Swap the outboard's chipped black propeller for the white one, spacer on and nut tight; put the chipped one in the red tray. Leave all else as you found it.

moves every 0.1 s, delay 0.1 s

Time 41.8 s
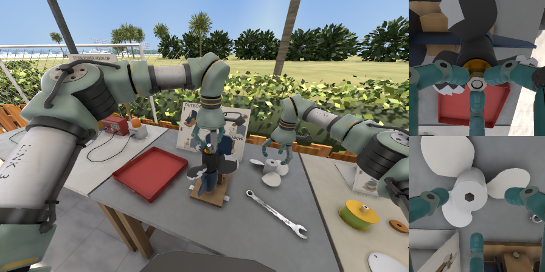C531 R583602374500600500426500432070t500457645i537522645m462522645e599546305 L504570347500600500517500401018t500517633i515491632m485492633e440516319

Lt500500499i499500500m501500499
Lt500498498i497502498m504502497
Lt500496496i494503495m507504494
Li495503496m506504496
Lt500497498
Lm505503497
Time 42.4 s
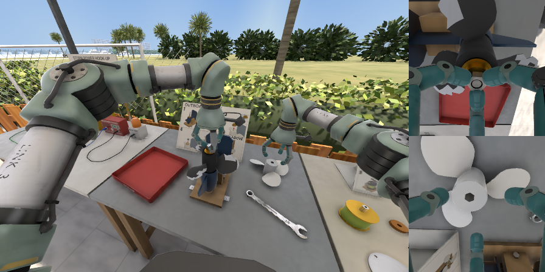C531 R583602374500600500426500432070t500457645i537522645m462522645e599546304 L504570347500600500517500401015t500516632i514492632m487492632e440516318

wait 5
L499497498
hold
hold
L499498498500476499500
L499498498500452500500
L499498498500433500500m505504496
L499498499500429500500i494503496
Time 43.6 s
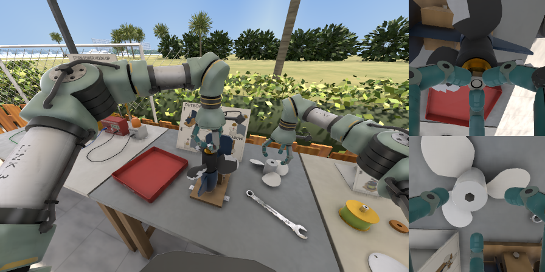C531 R583602374500600500426500432070t500457645i537522645m462522645e599546304 L504570347500600500540500408015t500516632i514492632m487492632e439516319

L499498499501429500500t500496498i493504495m506505495
L499498498500429500500i492504495m507505494
L499498498500429500500e503509505
L499498498500428500500
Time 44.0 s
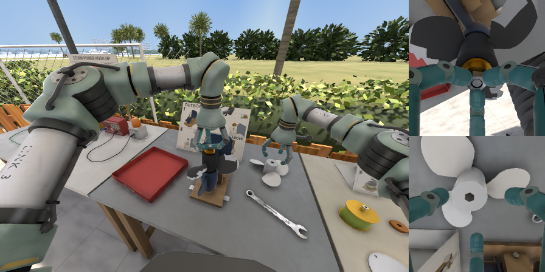C531 R583602374500600500426500432070t500457645i537522645m462522645e599546304 L504570347500600500596500471015t500516632i514493631m487493632e439517319

L499498498500428500500
L499498499500429500500
L499498499500429500500t500495497m507504495
L499498499500429501500
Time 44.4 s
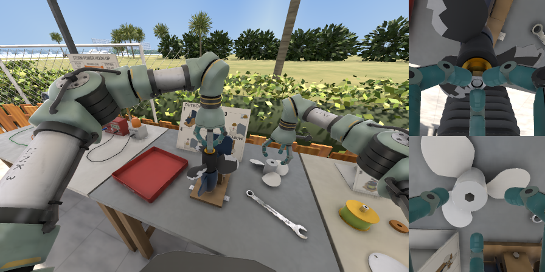C531 R583602374500600500426500432070t500457645i537522645m462522645e599546304 L504569347500600500584500555014t500516632i514493631m487493631e439520320

L499498499500428501500e503511505
L499498499500428500500
L499499499500429500500
L499499498500429500500
